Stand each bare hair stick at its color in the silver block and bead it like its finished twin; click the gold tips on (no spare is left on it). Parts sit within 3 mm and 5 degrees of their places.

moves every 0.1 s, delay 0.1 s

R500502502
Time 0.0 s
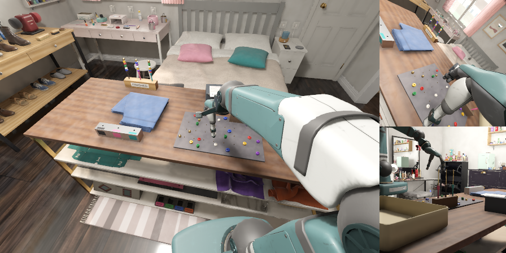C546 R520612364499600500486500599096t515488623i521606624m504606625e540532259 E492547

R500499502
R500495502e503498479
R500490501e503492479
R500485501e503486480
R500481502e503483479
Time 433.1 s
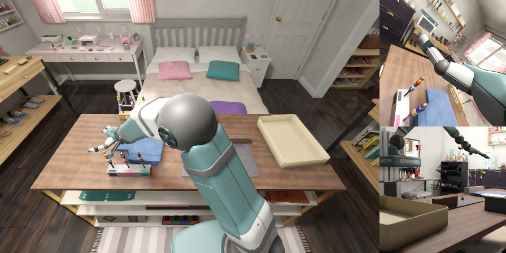C546 R417650368484598514427479565090t618543537i527642598m504653602e498549306 E492547

hold
R507503509
R512512509502500503500t500501500
R517524511505501506500t499501501
R523535512507502508500
R527542513508503510500t500500499
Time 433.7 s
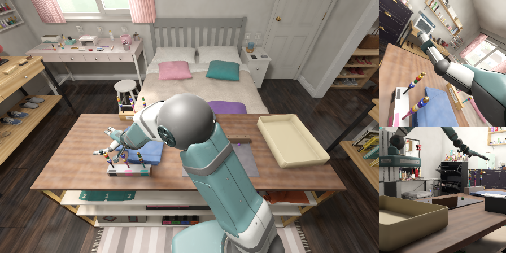C546 R421658370478595521430470565089t617543538i527642598m504653602e497552309 E492547

R528544513509503510500t500501499
R526543512509502509500t500501500
R519537510506501506500t500500501
R511529509
R507519508501500501500t500499501
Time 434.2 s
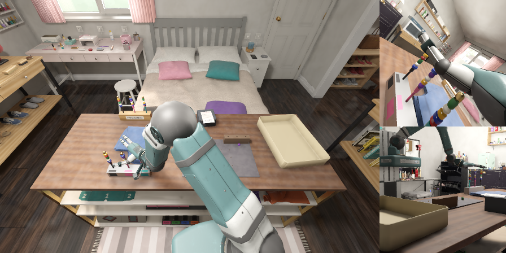C546 R429678372467588533438453563089t617544537i527642598m504653602e490565319 E492547

R506511507
R505506507
R505504507
R505504507
R505505507
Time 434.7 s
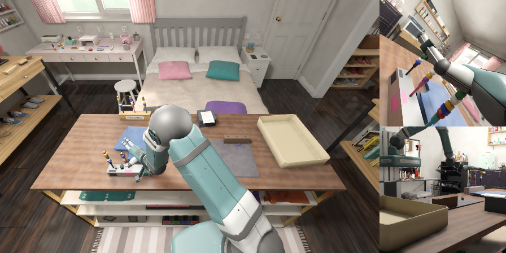C546 R429681372467588534438453563090t617543538i527642598m504653602e489568321 E492547

hold
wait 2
R504503509
R504503512499500500500
hold
R505502509
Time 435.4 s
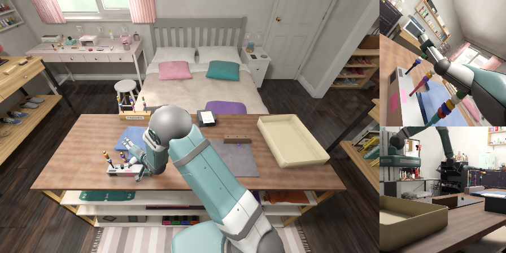C546 R429681373467588534438453563090t617543538i527642598m504653602e489568321 E492547

hold
hold
R506502506
R507502505
R507502504
R507502504
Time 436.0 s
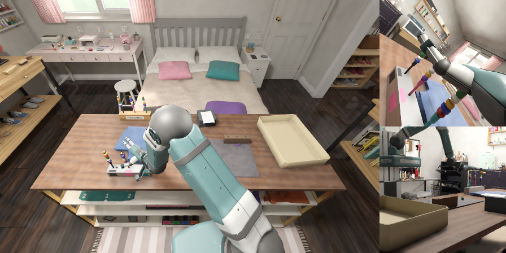C546 R430681373468588534438453564090t617543538i527642598m504653602e489568321 E492547

hold
hold
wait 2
R506502507
R506501507
hold
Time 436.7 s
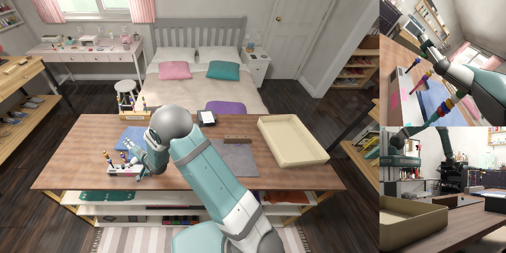C546 R431681372468589534438453564090t617543538i527642598m504653602e489567321 E492547

R505500506
R505499506
R505499507
R505498507
R505496507
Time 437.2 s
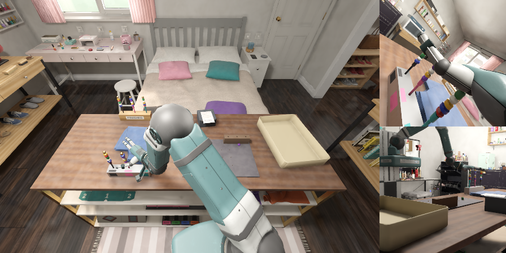C546 R431680372468588534438453564090t617543538i527642598m504653602e490567320 E492547

R502488506
R497480506
R482484506500496500500
R467494505500494500500
R460503504500493500500
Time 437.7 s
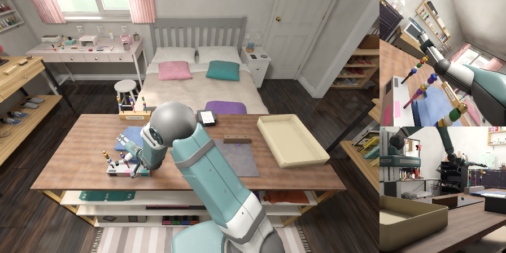C546 R421673372466588532436453561090t617543538i527642598m504653602e489564317 E492547

R462509504500494501500
R477516505500496501500
R493521506
R501517507
R504510507
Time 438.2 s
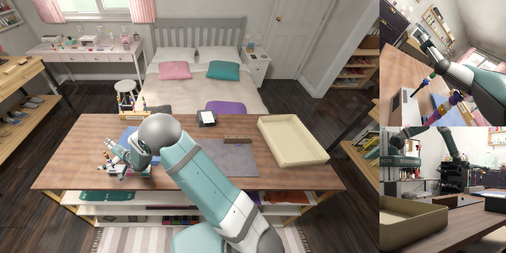C546 R409679371464588530432453557090t617543538i527642598m504653602e483571317 E492547

R505505507
R505505507
R505505508
R504504508
R505504508
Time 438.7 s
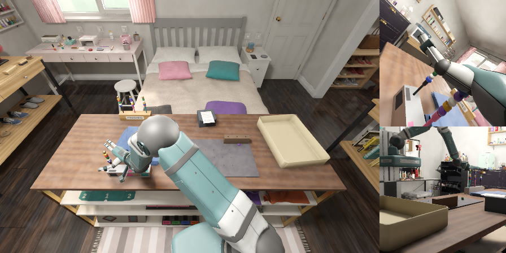C546 R409681371464588531432453557090t617543538i527642598m504653602e481573318 E492547

hold
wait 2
R502502510
R501502513
R501502512
R503502510
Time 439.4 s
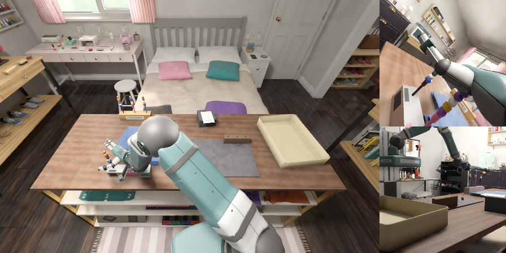C546 R408681372464588531432453557090t617543538i527642598m504653602e481574318 E492547

hold
hold
R505502507
R507502506
R507502505
R507502506
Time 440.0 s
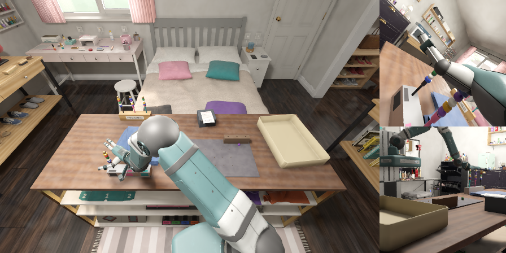C546 R408681372464588531433453557090t617543538i527642598m504653602e481574318 E492547

R506503506
hold
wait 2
R505502508
R505501507
R505500507
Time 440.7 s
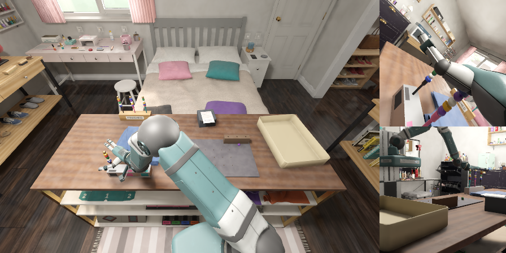C546 R409681371464588531432453557090t617543538i527642598m504653602e482573318 E492547

hold
R504500508
R504499508
R505498508
R504495508
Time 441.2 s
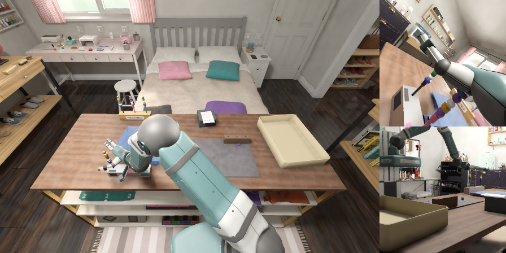C546 R409680371464588531433453557090t617543538i527642598m504653602e482572318 E492547

R500486508
R493478508499498500500
R477485509499497500500
R461497510500495500500
R457509510500495500500
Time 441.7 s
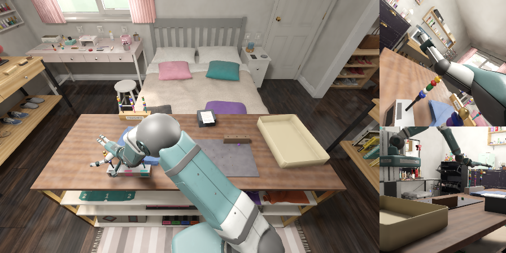C545 R400673372463588529431453555090t617543538i527642598m504653602e482570316 E492547

R465515509500496501500
R482518508500497501500
R496518508
R503514508
R504508508
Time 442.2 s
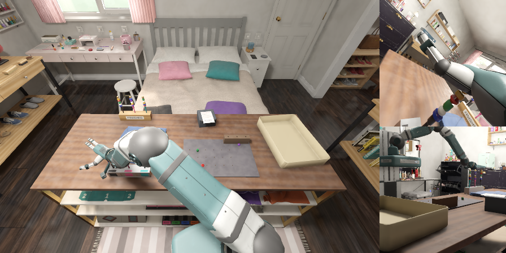C546 R387680372462588528428453552090t617543538i527642598m504653602e475582316 E492547

R504505508
R504505508
hold
hold
R503503508
R502502508
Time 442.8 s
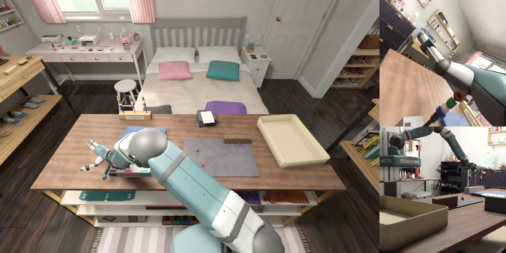C546 R386681372462588528429453552090t617543538i527642598m504653602e474583317 E492547

hold
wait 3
R505503507
R506503506
R507502506
R506502506
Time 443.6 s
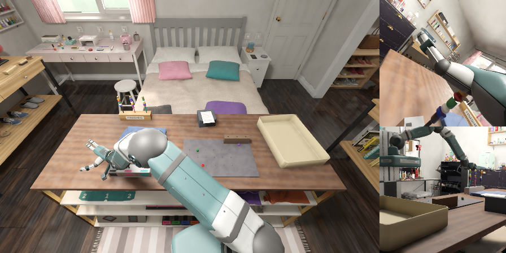C546 R387681371462588528428453552090t617543538i527642598m504653602e474582316 E492547

R505503507
hold
R505503508
hold
R504502508
R504501508
